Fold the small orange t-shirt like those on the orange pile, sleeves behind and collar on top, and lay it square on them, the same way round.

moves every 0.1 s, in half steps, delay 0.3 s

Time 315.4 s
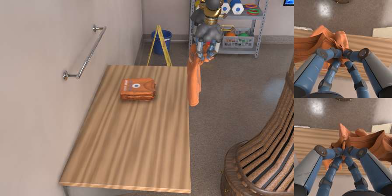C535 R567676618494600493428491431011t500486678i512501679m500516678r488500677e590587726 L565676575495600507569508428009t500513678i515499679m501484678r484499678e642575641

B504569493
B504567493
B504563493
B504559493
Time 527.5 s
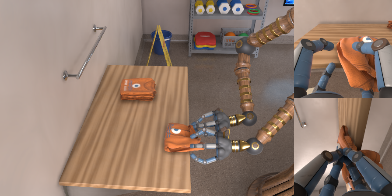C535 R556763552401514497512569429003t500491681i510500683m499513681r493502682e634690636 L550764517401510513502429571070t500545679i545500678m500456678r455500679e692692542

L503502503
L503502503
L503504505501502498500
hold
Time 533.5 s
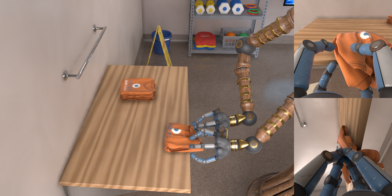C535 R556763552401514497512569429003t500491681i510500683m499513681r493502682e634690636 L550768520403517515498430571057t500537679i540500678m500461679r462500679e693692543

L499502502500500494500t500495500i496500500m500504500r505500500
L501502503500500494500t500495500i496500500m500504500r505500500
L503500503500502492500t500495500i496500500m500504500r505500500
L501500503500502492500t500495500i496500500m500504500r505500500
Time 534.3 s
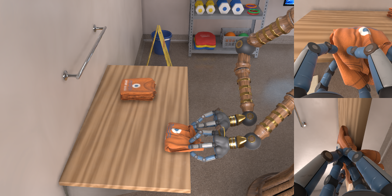C535 R556763552401514497512569429003t500491681i510500683m499513681r493502682e634690636 L549770522405527517493430571036t500526679i531500678m500470679r473500679e692689545

L501496503501502498500t500495500i496500500m500505500r506500500
L503498503t500494500i496500500m500505500
L504498501t500494499i495500500m500505500r505501500
L503496503t500494499i495500500m500505500r506501499
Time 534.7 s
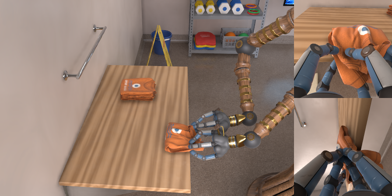C535 R556763552401514497512569429003t500491681i510500683m499513681r493502682e634690636 L549770522407530519491430571024t500520679i527500679m500476679r480499679e692688546

L503496503502502501500t500493499i495500500m500506500r507501499
Li495500500m500506500r507501499
L504498501500502500500i495500500m500506500r503502499
Lt500498498i494500500m500507499r503503498
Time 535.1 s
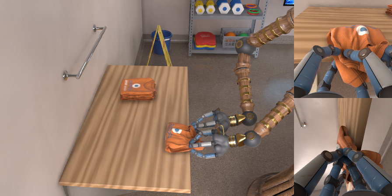C535 R556763552401514497512569429003t500491681i510500683m499513681r493502682e634690636 L550769523407530519492430571014t500515680i521500679m500481680r483498680e693688546

L502498501i494500500m500508499
Li493500499m500508498
Li492499499m500509500
Li491499498m501504498
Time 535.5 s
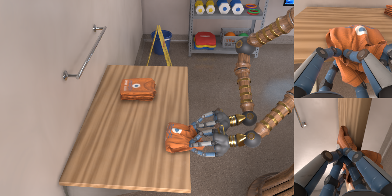C535 R556763552401514497512569429003t500491681i510500683m499513681r493502682e634690636 L550769524407531520492430571009t500515680i517501680m500486681r483498680e693688546

L500498500i494498497m501506497r504502498
Lt500487493i482498489m501519488r517501491
Lt500479487i470498479m502531478r530501481
Lt500473482i462498471m502539470r536502473
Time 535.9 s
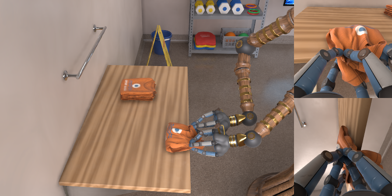C535 R556763552401514497512569429003t500491681i510500683m499513681r493502682e634690636 L550769524407531520492430571008t500516680i514502681m498488681r484499680e693688546

Lt500474483i463498472r535503474
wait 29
R503500499
R506502500
R509504499499498502500
R509504499
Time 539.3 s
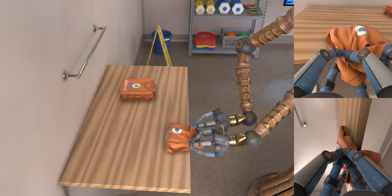C535 R556763552401514497512569429003t500491681i510500683m499513681r493502682e634690636 L550769524407531520492430571004t500514679i513502680m498491680r486498679e693688546

R509506499
R508506500501498503500
R508504500
R506502500
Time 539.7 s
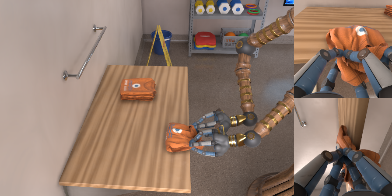C535 R557764552401513496512569429003t500491681i510500683m499513681r493502682e634690636 L550769524407531520492430571004t500514679i513502680m498491680r486498679e693688546

hold
hold
hold
hold
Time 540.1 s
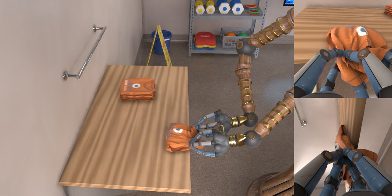C535 R558766553401512495512569429003t500491681i510499683m499513681r493502682e635691636 L550769524407531520492430571004t500514679i513502680m498491680r486498679e693688546

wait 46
Rt500530480m501461472r541498470
Rt500510493i478500485m501480487r520498488
Rt500467507i527501505m501532507r474498506
Rt500423504i579501502m501578504r424499505
Rt500414499i588501499m500588500r407500499
Rt500443492i562500494m500559493r432500493
Rt500472491i534500491m500530491r462500489
Rt500488495
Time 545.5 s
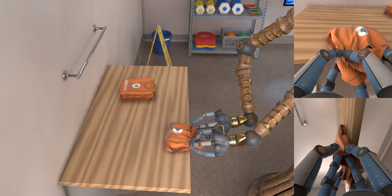C535 R558766553401512495512569429108t500435689i558500689m500562689r448500690e635691636 L550769524407531520492430571004t500514679i513502680m498491680r486498679e693688546

Rt500494498
hold
Rm500501500
Rt500502500
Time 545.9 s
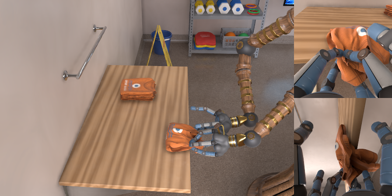C535 R558766553401512495512569429194t500392679i606500680m500606679r395500680e635691636 L550769524407531520492430571004t500514679i513502680m498491680r486498679e693688546

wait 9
R503500497
R505500497
R507498498
R507498498501500498500
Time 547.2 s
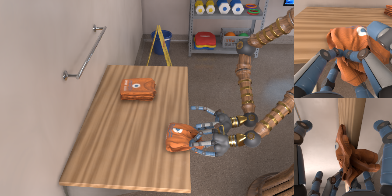C535 R558766553401512495512569429195t500393679i607500679m500608679r393500679e635691636 L550769524407531520492430571004t500514679i513502680m498491680r486498679e693688546

R508498500
R508498500499500497500
R509498499
R511498499501500498500
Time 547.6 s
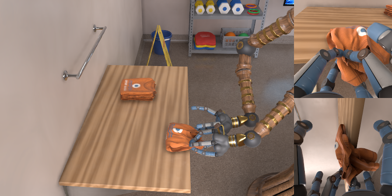C535 R560766553401513495513569429195t500393679i607500679m500608679r393500679e635691636 L550769524407531520492430571004t500514679i513502680m498491680r486498679e693688546

R513500500501500498500
R510500501501500498500
R510500501499500497500
R510498503499500496500
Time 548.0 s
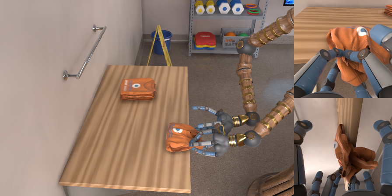C535 R562766553401515495514569429195t500393679i607500679m500608679r393500679e636690637 L550769524407531520492430571004t500514679i513502680m498491680r486498679e693688546

R510498503
R509500505501502498500
R508502507
R508500509501502498500e518504510
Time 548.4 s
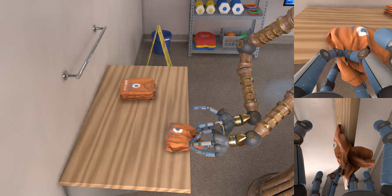C535 R564766554402517495516568429195t500393679i607500679m500608679r393500679e636690639 L550769524407531520492430571004t500514679i513502680m498491680r486498679e693688546

R507500511e529508515
R507500513501502498500e531510516
R507500513e533510517
R504500514500502500500e533510517
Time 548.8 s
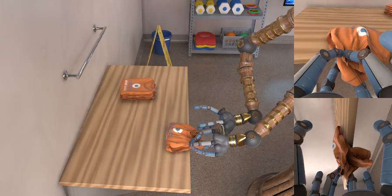C535 R565767556402519496516568428195t500393679i607500679m500608679r393500679e640691641 L550769524407531520492430571004t500514679i513502680m498491680r486498679e693688546

R505502512501502498500e533510515
R505502512e531510514
R505502512e530508511
R503502511500502500500e531510510
